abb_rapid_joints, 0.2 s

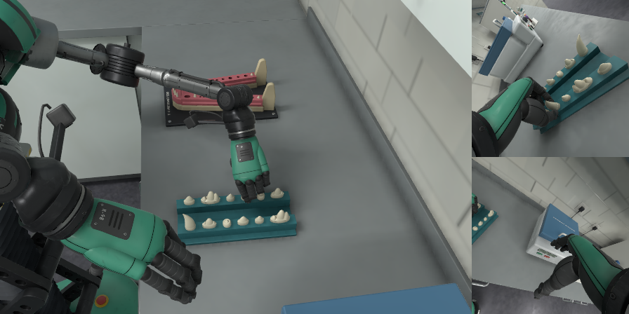R joints 69 70 -32 123 -105 98 -138, 426 -278 323, 0 0 -100, 100 0 0, 96, tips 15 -12 123, 21 106 124, 4 106 125, -13 107 122, -28 104 102. L joints 53 30 -48 81 74 -69 -52, 558 83 48, 18 3 -98, -16 99 0, 5, tips 15 -32 125, 15 -61 126, 6 -44 74, -10 -40 66, -21 -39 60. Torso joints 329. Camera 537 -549 800, -1 70 -71, 100 4 3
T_ROB_R: MoveAbsJ [69.2,70.2,-32.0,123.1,-105.1,98.4,-137.8], vmax, fine, tool0;
T_ROB_R: g_MoveTo 96.0;
T_ROB_R: Set_thumb [14.9,-12.0,123.1];
T_ROB_R: Set_index [21.1,105.6,124.2];
T_ROB_R: Set_middle [3.9,106.3,125.3];
T_ROB_R: Set_ring [-12.5,106.7,121.6];
T_ROB_R: Set_little [-28.2,104.4,102.2];
T_ROB_L: MoveAbsJ [53.0,29.7,-47.7,80.6,74.2,-68.9,-52.1], vmax, fine, tool0;
T_ROB_L: g_MoveTo 4.7;
T_ROB_L: Set_thumb [15.1,-32.3,124.7];
T_ROB_L: Set_index [15.4,-60.6,126.1];
T_ROB_L: Set_middle [6.2,-43.5,74.2];
T_ROB_L: Set_ring [-9.8,-40.3,66.1];
T_ROB_L: Set_little [-21.5,-39.0,59.7];
Set_torso [329.1];

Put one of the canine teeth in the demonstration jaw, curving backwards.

T_ROB_L: MoveAbsJ [53.1,29.7,-47.7,80.6,74.2,-69.1,-52.0], vmax, fine, tool0;
T_ROB_L: g_MoveTo 0.0;
T_ROB_L: Set_thumb [15.4,-37.2,122.6];
T_ROB_L: Set_index [16.5,-55.9,123.9];
T_ROB_L: Set_middle [6.2,-43.5,71.7];
T_ROB_L: Set_ring [-9.8,-40.3,63.6];
T_ROB_L: Set_little [-21.0,-39.0,57.7];
